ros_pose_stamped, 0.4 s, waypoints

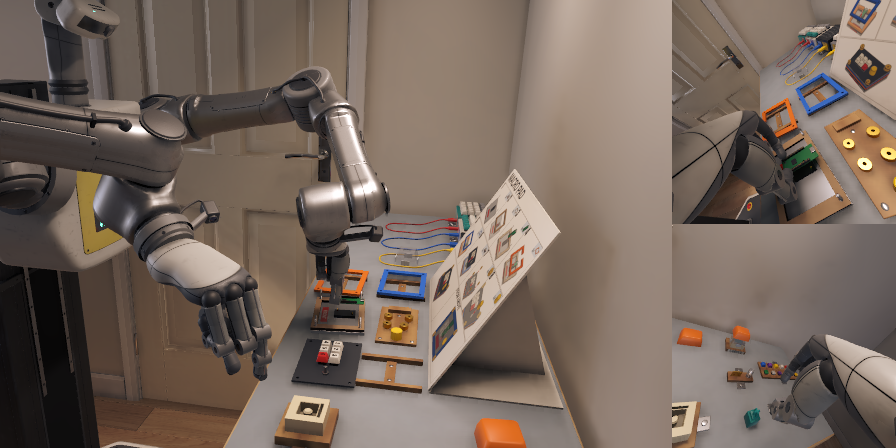R 531 -432 163, 31 -13 -94, 77 -55 32, 19, tips 15 26 134, 16 76 136, 7 47 80, -11 44 71. L 557 2 44, 4 1 -100, 13 -99 -1, 7, tips 17 -34 123, 19 -68 124, 7 -49 68, -11 -46 61. Base. Camera 708 -916 481, -16 94 -30, 98 18 2
right_pose: {position: {x: 0.5308, y: -0.4316, z: 0.1632}, orientation: {x: 0.875, y: 0.455, z: 0.108, w: 0.128}}
right_gripper: {position: 0.0193}
right_thumb: {thumb_x: 0.0145, thumb_y: 0.0260, thumb_z: 0.1339}
right_index: {index_x: 0.0161, index_y: 0.0759, index_z: 0.1355}
right_middle: {middle_x: 0.0067, middle_y: 0.0471, middle_z: 0.0802}
right_ring: {ring_x: -0.0107, ring_y: 0.0435, ring_z: 0.0711}
left_pose: {position: {x: 0.5569, y: 0.0019, z: 0.0437}, orientation: {x: -0.998, y: -0.067, z: -0.018, w: 0.004}}
left_gripper: {position: 0.0075}
left_thumb: {thumb_x: 0.0170, thumb_y: -0.0344, thumb_z: 0.1226}
left_index: {index_x: 0.0186, index_y: -0.0675, index_z: 0.1241}
left_middle: {middle_x: 0.0073, middle_y: -0.0485, middle_z: 0.0677}
left_ring: {ring_x: -0.0111, ring_y: -0.0457, ring_z: 0.0606}
base: {forward: 0.0000, left: 0.0000, turn_left: 0.000}

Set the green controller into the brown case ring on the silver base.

right_pose: {position: {x: 0.5311, y: -0.4318, z: 0.1629}, orientation: {x: 0.875, y: 0.455, z: 0.108, w: 0.128}}
right_gripper: {position: 0.0192}
right_thumb: {thumb_x: 0.0145, thumb_y: 0.0252, thumb_z: 0.1340}
right_index: {index_x: 0.0158, index_y: 0.0760, index_z: 0.1354}
right_middle: {middle_x: 0.0065, middle_y: 0.0473, middle_z: 0.0800}
right_ring: {ring_x: -0.0107, ring_y: 0.0431, ring_z: 0.0712}
left_pose: {position: {x: 0.5600, y: -0.0012, z: 0.0283}, orientation: {x: -0.998, y: -0.065, z: -0.026, w: 0.007}}
left_gripper: {position: 0.0000}
left_thumb: {thumb_x: 0.0179, thumb_y: -0.0453, thumb_z: 0.1187}
left_index: {index_x: 0.0202, index_y: -0.0577, index_z: 0.1197}
left_middle: {middle_x: 0.0073, middle_y: -0.0485, middle_z: 0.0676}
left_ring: {ring_x: -0.0111, ring_y: -0.0456, ring_z: 0.0611}
